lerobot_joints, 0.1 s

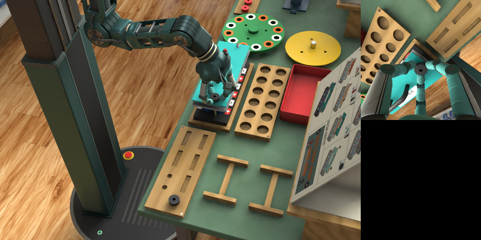R joints 12 -12 122 11 -71 164, 364 -41 119, 0 0 -100, -100 -6 0, 26, tips 0 -22 152, 18 10 152, -18 10 153. Torso joints 803. Base. Camera 562 -1014 1114, -21 64 -74, 97 22 -8
{"j1.pos": 12.5, "j2.pos": -12.5, "j3.pos": 121.8, "j4.pos": 11.1, "j5.pos": -71.1, "j6.pos": 164.0, "grip.pos": 17, "thumb_x.pos": 0.0, "thumb_y.pos": -21.6, "thumb_z.pos": 152.1, "index_x.pos": 18.1, "index_y.pos": 10.4, "index_z.pos": 152.2, "middle_x.pos": -18.0, "middle_y.pos": 10.4, "middle_z.pos": 152.5, "t1.pos": 803.1, "forward.pos": 0.0, "left.pos": 0.0, "turn_left.pos": 0.0}

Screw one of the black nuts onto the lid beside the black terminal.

{"j1.pos": 18.3, "j2.pos": -10.4, "j3.pos": 120.0, "j4.pos": 26.6, "j5.pos": -79.7, "j6.pos": 139.2, "grip.pos": 19, "thumb_x.pos": 0.0, "thumb_y.pos": -23.5, "thumb_z.pos": 152.1, "index_x.pos": 20.0, "index_y.pos": 11.4, "index_z.pos": 152.1, "middle_x.pos": -18.9, "middle_y.pos": 11.4, "middle_z.pos": 152.5, "t1.pos": 803.2, "forward.pos": 0.0, "left.pos": 0.0, "turn_left.pos": 0.0}
